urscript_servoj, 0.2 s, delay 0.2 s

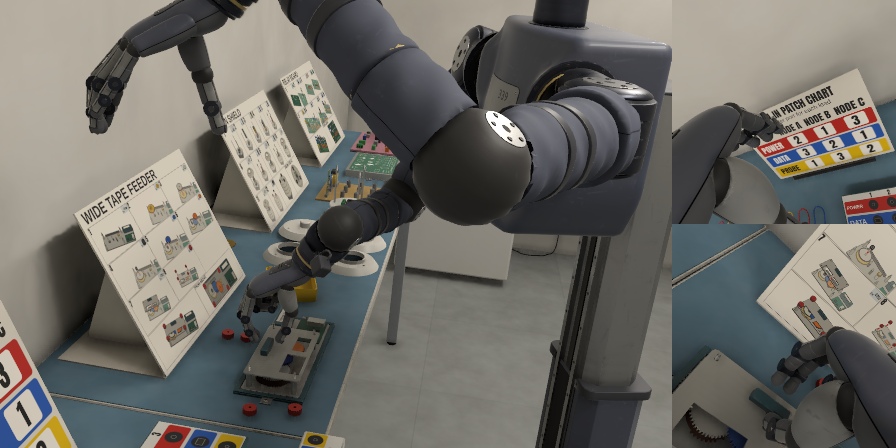R joints 16 26 -57 115 -7 -87 70, 423 -93 65, 1 1 -100, 98 -19 1, 25, tips 15 27 124, 23 68 125, 6 67 126, -10 41 66, -21 39 59. L joints 92 51 -58 103 70 -98 44, 560 254 503, 0 0 -100, -100 0 0, 96, tips 15 12 123, 21 -106 124, 4 -106 125, -13 -107 122, -28 -104 102. Torso joints 861. Base. Camera 475 1068 699, -12 -93 -35, -99 10 7
servoj([0.2718, 0.4617, -0.9904, 2.0083, -0.1293, -1.5215, 1.2294]) # right
rq_move(187) # right
set_thumb([0.015, 0.027, 0.124]) # right
set_index([0.023, 0.068, 0.125]) # right
set_middle([0.006, 0.067, 0.126]) # right
set_ring([-0.010, 0.041, 0.066]) # right
set_little([-0.021, 0.039, 0.059]) # right
servoj([1.6003, 0.8890, -1.0066, 1.7963, 1.2181, -1.7091, 0.7745]) # left
rq_move(0) # left
set_thumb([0.015, 0.012, 0.123]) # left
set_index([0.021, -0.106, 0.124]) # left
set_middle([0.004, -0.106, 0.125]) # left
set_ring([-0.013, -0.107, 0.122]) # left
set_little([-0.028, -0.104, 0.102]) # left
set_torso([0.861])
set_base([0.000, 0.000, 0.0000])

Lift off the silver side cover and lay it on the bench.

servoj([0.2536, 0.4173, -0.9940, 1.9460, -0.1883, -1.5561, 1.2968]) # right
set_little([-0.021, 0.040, 0.058]) # right
servoj([1.5991, 0.8895, -1.0067, 1.7972, 1.2176, -1.7081, 0.7750]) # left
